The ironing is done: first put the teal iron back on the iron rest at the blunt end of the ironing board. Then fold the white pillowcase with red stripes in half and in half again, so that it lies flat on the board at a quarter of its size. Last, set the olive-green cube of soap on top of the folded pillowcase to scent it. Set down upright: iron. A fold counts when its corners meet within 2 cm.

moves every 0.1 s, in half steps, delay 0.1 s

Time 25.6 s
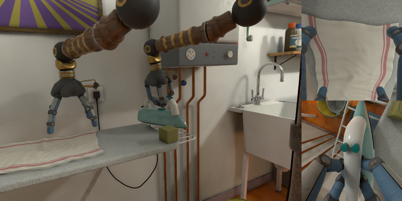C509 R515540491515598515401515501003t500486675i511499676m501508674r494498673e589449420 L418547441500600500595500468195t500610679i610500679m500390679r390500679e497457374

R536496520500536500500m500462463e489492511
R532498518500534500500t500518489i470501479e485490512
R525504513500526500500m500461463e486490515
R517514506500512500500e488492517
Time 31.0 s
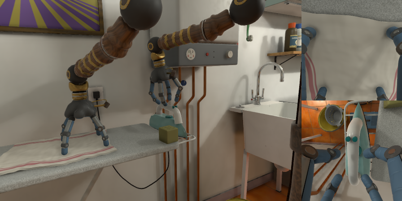C509 R522535495518598509407514533075t500453679i548500678m500547679r453500679e587448420 L428569444500600500595500467195t500609679i610498679m500389678r390499679e499457379

R500488498 L526502505i500502500m500503501
Li500502500r502502501
R504498500 Lt500501499
Li500502500m500502501r503502501
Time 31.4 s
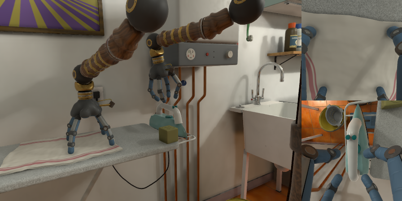C509 R521532494519598509407515533075t500453679i548500678m500547679r453500679e586447420 L432569446500600500595500467195t500610679i610500679m500390679r390500679e502459378

R502498498t500502500i499500500m500498500r502500500 L508502499
R494496495498490502500t500507500i493500500m500493500r508500500 L520502502m500502501
R485496492498476502500t500511500i489500500m500488500r512500500 L536502506
R481494490496470502500t500511500i489500500m500488500r512500500 L547502509
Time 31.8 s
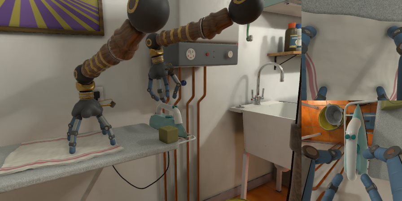C509 R519531494518598509405515527066t500457679i544500679m500544679r457500679e586447420 L434569446500600500595500468195t500610678i610500679m500390679r390500679e503459378

R481494490496470502500t500511500i489500500m500488500r512500500 L553502512
R479494492496468502500t500504500i490500500m500495500r506500500 L555502514i499501500
R479496490496468504500t500505500i495500500m500495500r505500500 L555504514e517508496
R479494490496468504500t500501500i500499500m500499500r502500500 L553502512
